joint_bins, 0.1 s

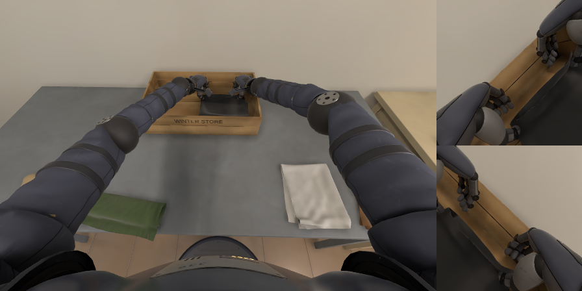R joints 80 7 -124 32 78 -8 40, 816 -94 51, 34 10 -94, 90 27 35, 31, tips 15 24 124, 21 70 125, 4 70 125, -12 71 122, -28 73 109. L joints 67 6 -71 30 57 -21 10, 814 71 52, 33 -12 -93, -88 31 -35, 32, tips 15 -24 124, 21 -70 125, 4 -70 125, -13 -71 122, -27 -73 109. Torso joints 692. Base. Head 0 55. Camera 123 0 592, 57 0 -82, 0 -100 0

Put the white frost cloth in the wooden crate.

127 127 131 126 134 127 119 84 128 128 128 128 128 128 128 128 128 128 128 128 128 128 128 128 128 128 128 128 128 128 85 128 128 128 128 128 128 128 128 128 128 128 128 128 128 128 128 128 128 128 128 128
